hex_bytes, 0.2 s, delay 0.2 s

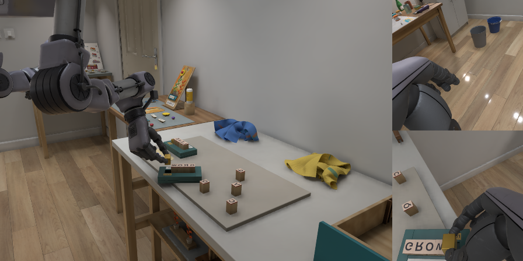R -94 376 856, 64 76 16, -19 36 -91, 6, tips 15 32 124, 22 62 125, 5 45 63, -12 43 56, -28 40 51. L -642 283 1319, 5 95 30, 100 -5 -2, 96, tips 15 12 123, 26 -105 124, 5 -106 125, -16 -106 122, -40 -102 103. Base. Camera 458, 0 32 95, 100 0 0

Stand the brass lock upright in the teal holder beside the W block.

7D68028157CD835809FFF800800800800800800800800800800800800800800800800800800800800800000800800800800800800800800800800800800800800800800800800
